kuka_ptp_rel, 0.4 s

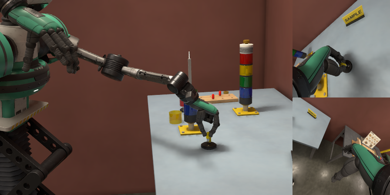R joints 29 73 29 120 82 -109 22, 379 -400 426, 0 0 -100, 100 0 0, 96, tips 15 -12 123, 21 106 124, 4 106 125, -13 107 122, -28 104 102. L joints 66 23 -62 65 26 -70 62, 677 168 62, -1 0 -100, -94 -35 1, 5, tips 15 -34 124, 24 -54 125, 6 -55 125, -10 -43 56, -22 -42 51. Torso joints 237. Base. Camera 790 -1177 580, -23 93 -27, 97 23 -6

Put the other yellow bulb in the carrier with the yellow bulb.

R: PTP_REL {A1 0.02, A2 0.05, A3 -0.05, A4 0.01, A5 0.03, A6 0.03, A7 0.04}
L: PTP_REL {A1 -0.63, A2 -0.99, A3 -1.05, A4 -0.48, A5 -2.66, A6 0.64, A7 1.78}
L: GRIP(0.0)
